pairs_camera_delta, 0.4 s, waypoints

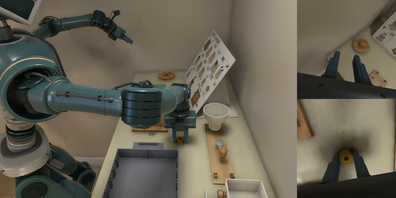R 121 154 890, 8 84 54, 99 -2 -13, 29. L -106 -315 1263, 65 35 68, 55 40 -73, 29. Base. Camera 618, -8 -85 -52

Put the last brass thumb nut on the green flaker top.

R: position x=-3 y=-29 z=-17 rotation rx=-0.2 ry=-2.0 rz=-1.3 grip=-29 | base forward=+0 left=+0 turn_left=+0.0
